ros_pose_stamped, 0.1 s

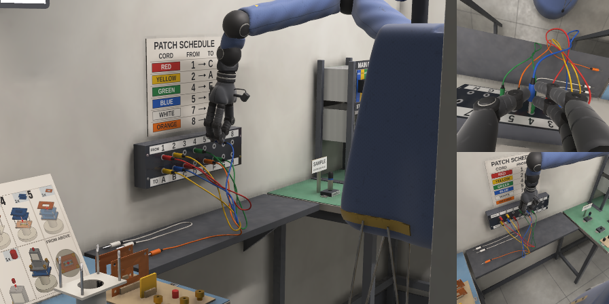R 757 -131 1115, 13 2 -99, -12 99 1, 5, tips 0 -16 176, 15 12 177, -15 10 177. Base. Camera -635 1636 1481, 60 -78 -18, -79 -61 0
pose: {position: {x: 0.7567, y: -0.1306, z: 1.1148}, orientation: {x: -0.061, y: 0.996, z: 0.008, w: 0.066}}
gripper: {position: 0.0045}
thumb: {thumb_x: 0.0000, thumb_y: -0.0161, thumb_z: 0.1757}
index: {index_x: 0.0152, index_y: 0.0118, index_z: 0.1774}
middle: {middle_x: -0.0152, middle_y: 0.0100, middle_z: 0.1775}
base: {forward: 0.0000, left: 0.0000, turn_left: 0.000}

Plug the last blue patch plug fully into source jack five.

pose: {position: {x: 0.7752, y: -0.1614, z: 1.0961}, orientation: {x: -0.017, y: 1.000, z: 0.003, w: 0.015}}
gripper: {position: 0.0000}
thumb: {thumb_x: 0.0000, thumb_y: 0.0136, thumb_z: 0.1599}
index: {index_x: 0.0152, index_y: -0.0100, index_z: 0.1667}
middle: {middle_x: -0.0152, middle_y: -0.0129, middle_z: 0.1656}
base: {forward: 0.0000, left: 0.0001, turn_left: 0.000}
